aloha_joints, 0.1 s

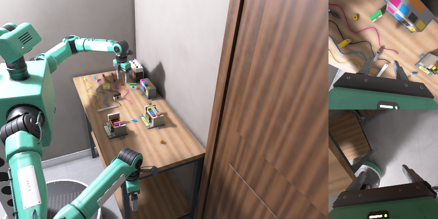R joints 26 72 -28 123 -104 98 -140, 440 -405 32, 0 0 -100, 0 -100 0, 110. L joints 83 68 -75 112 91 -99 77, 520 381 145, 0 0 -100, 56 -83 0, 61. Torso joints 550. Base. Camera 353 -1123 961, 23 79 -57, 97 -26 3
[1.451, 1.194, -1.303, 1.948, 1.583, -1.726, 1.342, 0.55, 0.453, 1.252, -0.495, 2.143, -1.824, 1.705, -2.441, 1.00, 0.550, 0.000, 0.000, 0.000]

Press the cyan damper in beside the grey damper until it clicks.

[1.444, 1.252, -1.284, 1.838, 1.566, -1.738, 1.559, 0.55, 0.453, 1.251, -0.496, 2.142, -1.825, 1.705, -2.441, 1.00, 0.550, 0.000, 0.000, 0.000]
